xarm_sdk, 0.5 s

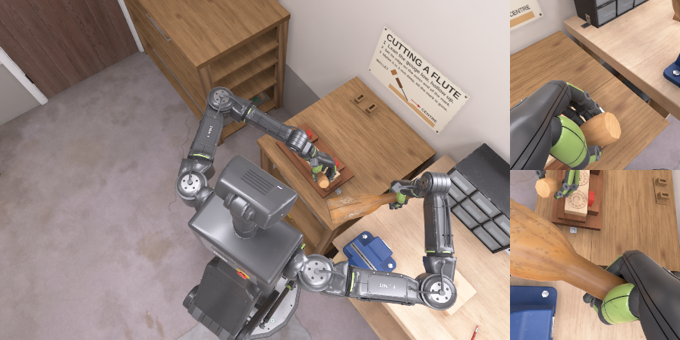R 419 -320 1078, -40 -19 -90, 62 66 -42, 0, tips 14 49 119, 21 44 123, 4 45 123, -12 47 122, -27 47 108. L 408 -68 985, -33 -29 -90, -80 60 10, 31, tips 1 -21 123, 23 -65 125, 5 -68 126, -12 -69 122, -28 -64 110. Base. Camera -173 -203 2278, 33 26 -91, 59 -81 -2
right.set_servo_cartesian([419.0, -319.9, 1078.1, -155.1, -8.5, 132.7])
right.set_gripper_position(0)
right.move_thumb(13.6, 49.1, 119.5)
right.move_index(20.9, 43.9, 122.8)
right.move_middle(3.5, 44.7, 123.1)
right.move_ring(-12.0, 47.3, 121.9)
right.move_little(-26.8, 47.2, 107.8)
left.set_servo_cartesian([408.1, -67.8, 985.4, 173.5, -25.6, -124.0])
left.set_gripper_position(272)
left.move_thumb(1.4, -21.1, 122.6)
left.move_index(22.6, -65.2, 125.2)
left.move_middle(4.9, -68.4, 125.5)
left.move_ring(-12.0, -69.4, 122.2)
left.move_little(-28.0, -64.0, 109.6)
base.move(0.0, 0.0, 0.0)

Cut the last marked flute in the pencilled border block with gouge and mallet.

right.set_servo_cartesian([449.4, -301.8, 1055.7, -157.4, -6.0, 126.9])
right.move_thumb(22.7, 79.3, 101.2)
right.move_index(17.0, 13.5, 100.2)
right.move_middle(5.4, 35.6, 116.8)
right.move_little(-26.5, 47.2, 107.8)
left.set_servo_cartesian([405.5, -69.2, 985.5, 173.5, -25.6, -124.0])
left.set_gripper_position(143)
left.move_thumb(11.5, -59.3, 110.3)
left.move_index(20.2, -46.5, 118.2)
left.move_middle(4.9, -56.2, 121.3)
left.move_ring(-12.3, -61.9, 120.2)
base.move(0.1, 0.1, 0.0)
